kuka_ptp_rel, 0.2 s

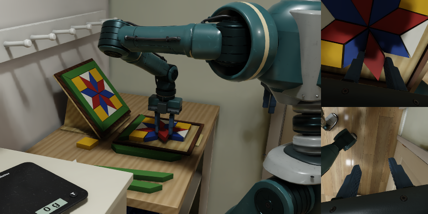R joints 20 53 -37 135 57 -105 -4, 301 -229 110, 0 1 -100, 88 -47 0, 52. L joints 87 36 -118 103 80 -62 21, 420 160 47, 0 0 -100, -75 -66 0, 37. Torso joints 389. Base. Camera -564 813 567, 79 -51 -35, -53 -85 4

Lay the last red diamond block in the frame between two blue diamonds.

L: PTP_REL {A1 -0.63, A2 -0.42, A3 0.01, A4 -0.96, A5 -0.17, A6 0.35, A7 -0.33}
L: GRIP(33.7)
